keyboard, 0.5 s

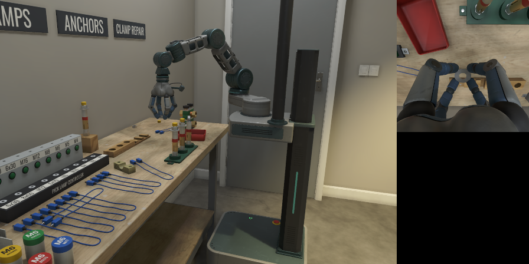R -166 314 1497, -1 100 0, -89 0 -46, 33, tips 0 -26 157, 26 0 157, 0 26 157, -26 0 157. Base. Camera 452, 0 26 97, 100 -1 0

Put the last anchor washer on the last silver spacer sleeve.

> d84 r40 s59 x15
